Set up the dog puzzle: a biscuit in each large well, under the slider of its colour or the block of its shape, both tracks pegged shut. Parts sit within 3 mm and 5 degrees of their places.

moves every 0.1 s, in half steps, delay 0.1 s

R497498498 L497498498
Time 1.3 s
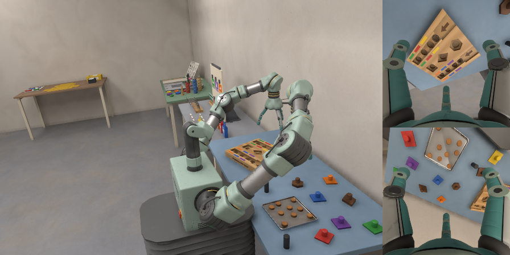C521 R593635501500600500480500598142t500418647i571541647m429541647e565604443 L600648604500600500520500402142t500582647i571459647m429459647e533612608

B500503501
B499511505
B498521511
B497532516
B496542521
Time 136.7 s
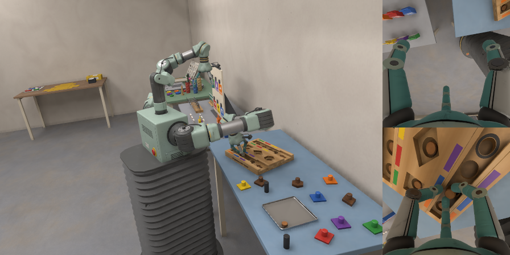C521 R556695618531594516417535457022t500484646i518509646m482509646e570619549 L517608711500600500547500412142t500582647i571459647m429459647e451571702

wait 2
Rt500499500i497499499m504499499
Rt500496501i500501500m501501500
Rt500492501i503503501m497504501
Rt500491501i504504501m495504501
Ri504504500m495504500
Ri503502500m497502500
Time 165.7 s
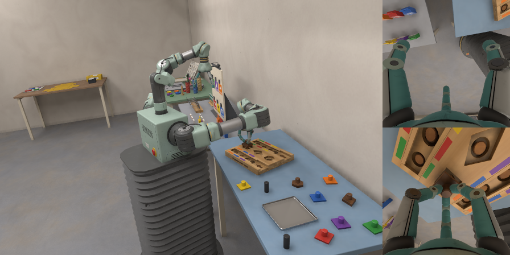C521 R568685636504599514421512440016t500483646i515508646m487507646e568619558 L517608711500600500547500412142t500582647i571459647m429459647e451571702

hold
R500500497
R499504494
R499508494
R499508494
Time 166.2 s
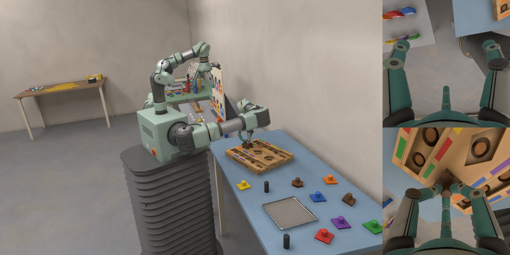C521 R568686637504599514421512439016t500483646i515508646m487507646e568619558 L517608711500600500547500412142t500582647i571459647m429459647e451571702

R498508493
R496506492500498500500
R498508496494498501500
R500508500488500503500
R501510506483500505500
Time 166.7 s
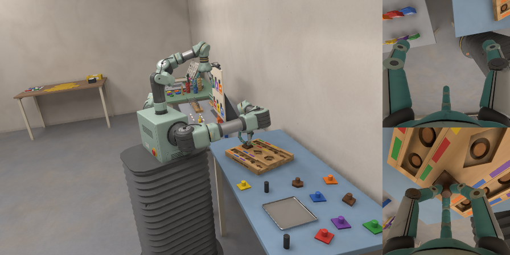C521 R568689636504599512422511439016t500483646i515508646m487507646e568620559 L517608711500600500547500412142t500582647i571459647m429459647e451571702

R501508506483500505500
R499508504486500504500
R500508503490500503500
R500508500493500502500
hold
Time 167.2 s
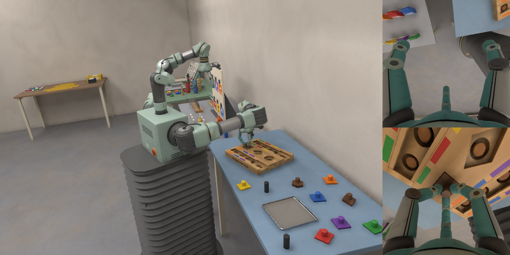C521 R568691637501600501421501438016t500483646i515508646m486507646e566620567 L517608711500600500547500412142t500582647i571459647m429459647e451571702

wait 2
Rt500506498i492496496m508496496
Rt500501500i499500500m501500500
Rt500499500i501501500m499501500
Rt500497500i502501500m498501500
Rt500496500i503502500m497502500
R498498499t500493500i506503500m493504500
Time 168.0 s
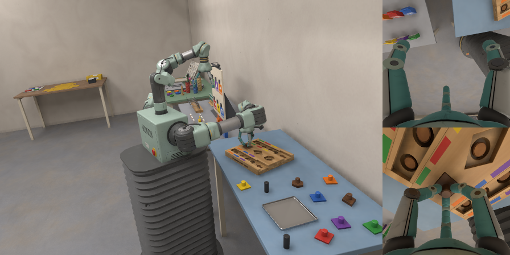C521 R568692637500600500421500438022t500480646i517509646m484508646e566620567 L517608711500600500547500412142t500582647i571459647m429459647e451571702

Rt500495500i505503500
Rm495503500
Rt500499500i502502500m498502500
hold
hold
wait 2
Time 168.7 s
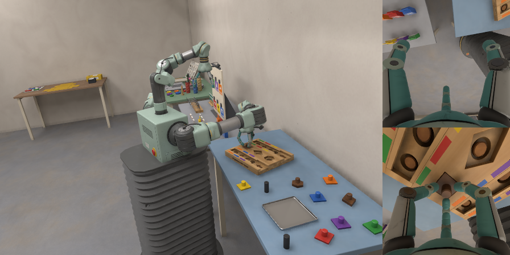C521 R568692637500600500421500438035t500475646i522513646m478513646e566620567 L517608711500600500547500412142t500582647i571459647m429459647e451571702

hold
R499498494
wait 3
R498478496t500496500i503502500m496502500
R502458491t500495500i504502500m496503500
R513448464500502500500
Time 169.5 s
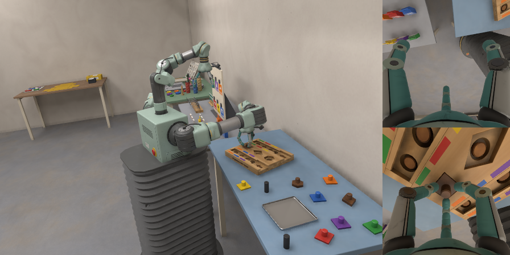C521 R568691637500600500421500438037t500474646i523513646m477513646e566620567 L517608711500600500547500412142t500582647i571459647m429459647e451571702

R526456431500504500500
R540472401
R545484388500504500500
R549492380500504500500
R549496380500506500500
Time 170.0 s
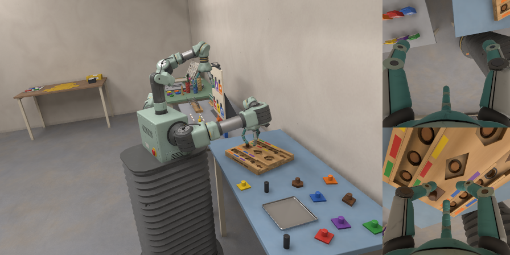C521 R575683622500600500420500440045t500470646i526515646m474515646e569614552 L517608711500600500547500412142t500582647i571459647m429459647e451571702

R547498379
R547498382500504500500
R547498382500504500500
R547498382499506502500
R547498379
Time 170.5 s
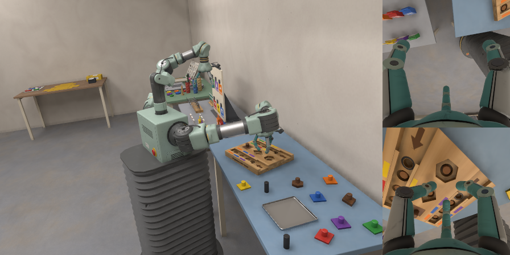C521 R587683592500600501418501443045t500470646i526515646m474515646e568614522 L517608711500600500547500412142t500582647i571459647m429459647e451571702

R547496379498506499500
R547496382
R547498382498504499500
R547498382500504500500
R547500382500506500500
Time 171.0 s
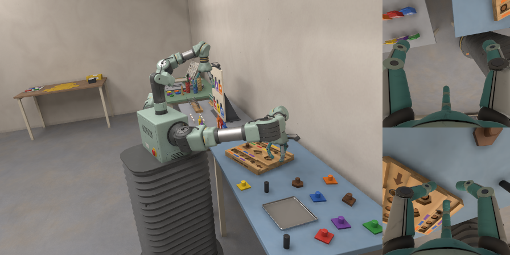C521 R597683568500600500416500446045t500470646i526515646m474515646e563615506 L517608711500600500547500412142t500582647i571459647m429459647e451571702

R546506384500506500500
R545516388
R536528409498504499500
R525538436498504499500
R510530467
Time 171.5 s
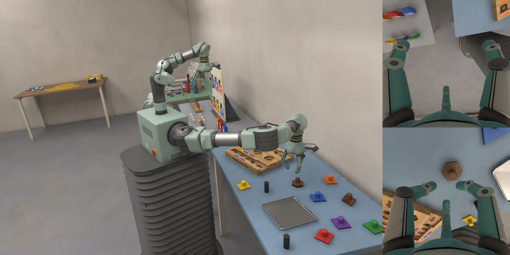C521 R609687541500600500414500450045t500470646i526515646m474515646e557619492 L517608711500600500547500412142t500582647i571459647m429459647e451571702

hold
hold
hold
R497496500
hold
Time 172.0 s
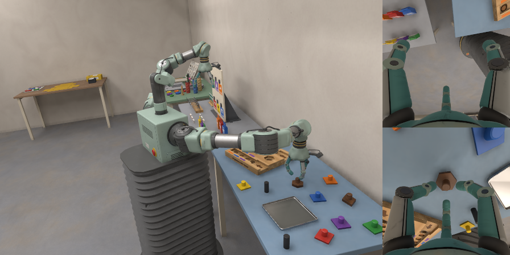C521 R610690538500600500413500450045t500470646i526515646m474515646e557620492 L518608711500600500547500412142t500582647i571459647m429459647e451571702

hold
R498496503
hold
hold
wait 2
R494518501t500504500i496498500m504497500e507500511
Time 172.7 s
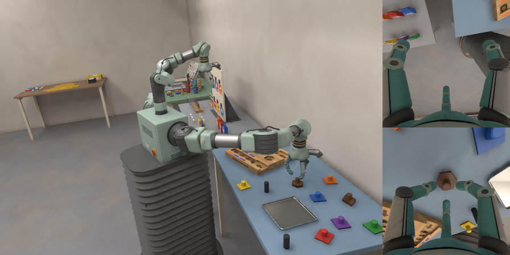C521 R610690538500600500413500450045t500470646i526515646m474515646e557620492 L518608711500600500547500412142t500582647i571459647m429459647e451571702

R494538501e509510512
R494542501t500504500i496498500e507518508
R497528500500502500500t500504500i496498500m504498500e507518508
R498512499t500504500i496498500m504498500e505508507
Rt500504500i496498500m504498500
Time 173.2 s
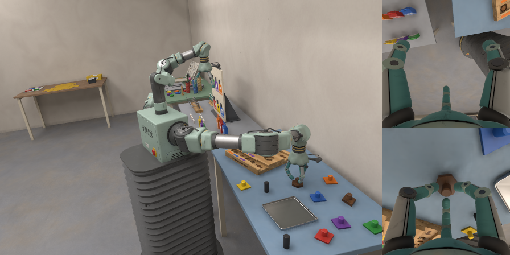C521 R610697538500600500413500451032t500476646i521512646m479512646e558622492 L518608711500600500547500412142t500582647i571459647m429459647e451571702

Rt500504500i496498500m504498500
Rt500504500i496497500m504498500
Rt500504500i496497500m504498500
R497496500t500504500i496497500m504497500
Rt500504500i496498500m504497500
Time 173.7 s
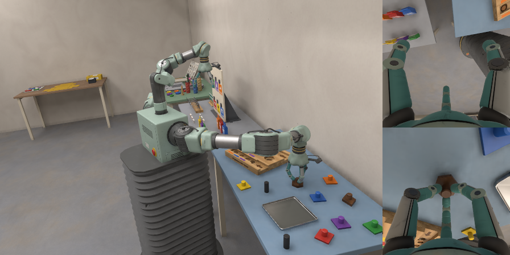C521 R610697538500600500413500451020t500482646i515509647m485509647e558622492 L518608711500600500547500412142t500582647i571459647m429459647e451571702

Rt500500499i499499499m501499499
Rt500504498i493496496m507496496
Rt500509496i488493493m512493493
Rt500512495i485492492m515492492
Rt500511495
hold
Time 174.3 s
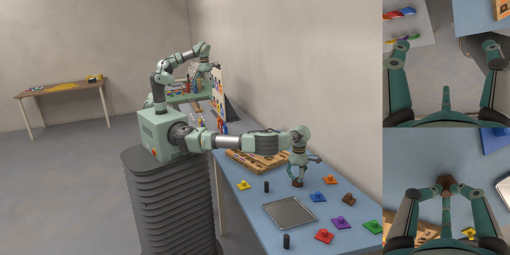C521 R610697538500600500413500451017t500483646i514508646m486508646e558622492 L518608711500600500547500412142t500582647i571459647m429459647e451571702

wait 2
R497478500
R496460505500498500500
R491438521503492500500
R484428543506486502500
R473436576509484502500
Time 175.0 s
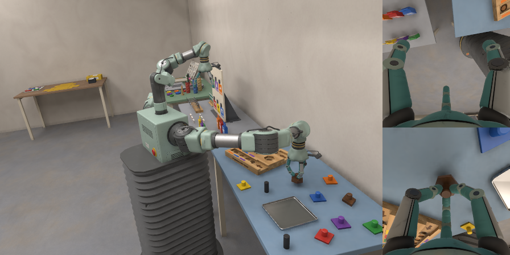C521 R609689542500600502415501447017t500483646i514508646m486508646e558618493 L518608711500600500547500412142t500582647i571459647m429459647e451571702

R465454600509482502500
R458476615509482502500
R457488619508482503500
R459496620508482503500
R459498620510482503500
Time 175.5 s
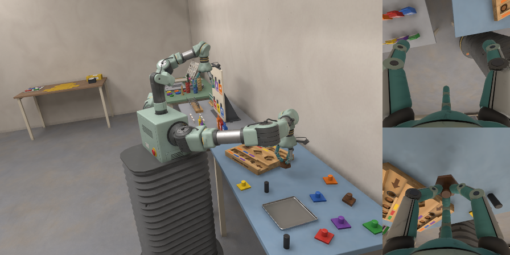C521 R601683564498600507422503437017t500483646i514508646m486508646e561616500 L518608711500600500547500412142t500582647i571459647m429459647e451571702

R459500620510482503500
R457502616509482505500
R463508601508482503500
R471512579508484503500
R482510545506490502500
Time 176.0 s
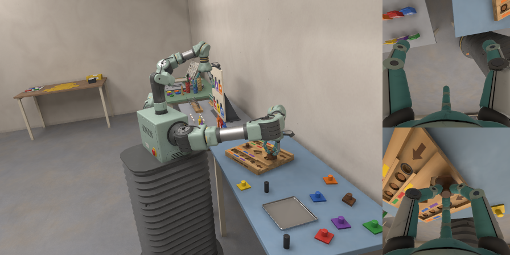C521 R592685591493599513433505426017t500483646i514508646m486508646e568618519 L517608711500600500547500412142t500582647i571459647m429459647e451571702

hold
R499498502503498500500
hold
hold
R498498499
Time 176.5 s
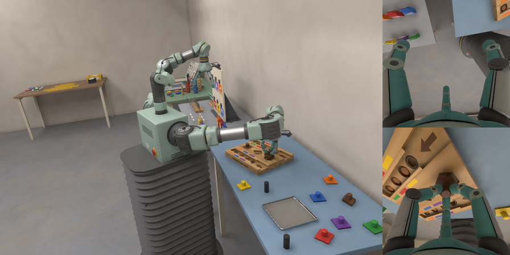C521 R591685594492599515435506424017t500483646i514508646m486508646e568619520 L517608711500600500547500412142t500582647i571459647m429459647e451571702

R498502499
R498504499
R500506497
R500506497
R499506494
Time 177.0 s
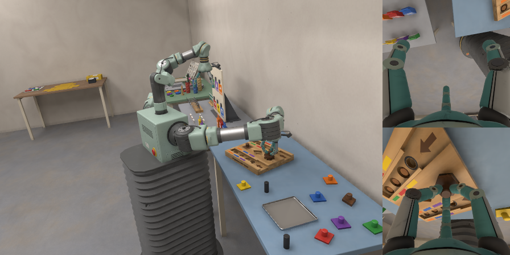C521 R591687594492599515435506424017t500483646i514508646m486508646e568620520 L517608711500600500547500412142t500582647i571459647m429459647e451571702

R499506494498500499500
R498506499494500495500e502492514
R496508505488498493500i487491493m513492493
R494508508483498492500
R494508508483500492500
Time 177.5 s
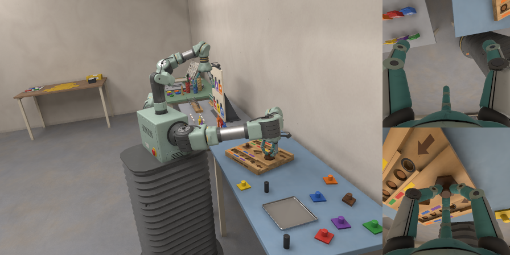C521 R591689594495600509435504424017t500483646i514508646m486508646e569618524 L517608711500600500547500412142t500582647i571459647m429459647e451571702

R495508506486500492500
R495508503488500493500
R496508502491500495500
R497504500495500496500
hold
